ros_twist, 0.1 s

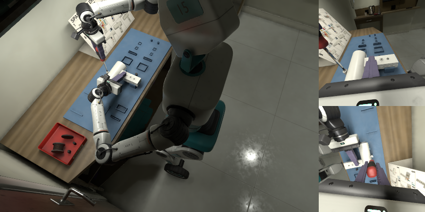R 557 -56 224, 0 1 -100, 90 -43 0, 30. L 453 -67 84, -7 -89 -45, -100 8 0, 0. Base. Camera 3 500 1091, 16 -41 -90, -93 -37 0

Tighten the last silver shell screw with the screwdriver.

right_twist: {linear: {x: 0.000, y: 0.000, z: 0.000}, angular: {x: -0.01, y: 0.00, z: -2.21}}
right_gripper: {position: 0.000}
left_twist: {linear: {x: 0.000, y: 0.000, z: 0.000}, angular: {x: 0.00, y: 0.00, z: 0.00}}
left_gripper: {position: 0.000}
cmd_vel: {linear: {x: 0.000, y: 0.000}, angular: {z: 0.00}}
